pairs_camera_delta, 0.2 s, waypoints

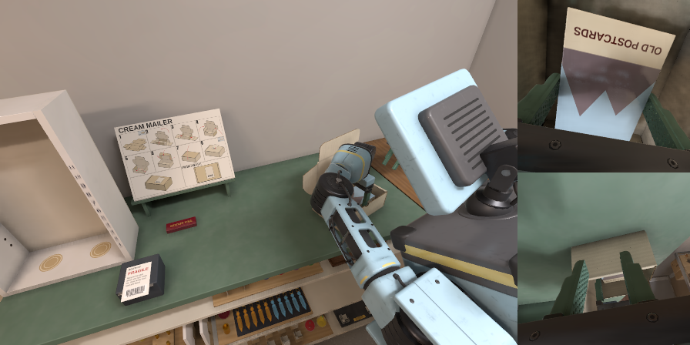R 562 -33 1071, -45 87 22, 53 45 -72, 36. L 392 99 1023, 7 82 57, -52 -46 72, 89. Base. Camera 753, -8 -81 -58

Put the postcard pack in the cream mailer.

R: position x=+0 y=+0 z=+0 | L: position x=+2 y=+21 z=+15 rotation rx=+0.1 ry=+0.0 rz=+0.0 grip=-8 | base forward=+0 left=+0 turn_left=+0.0
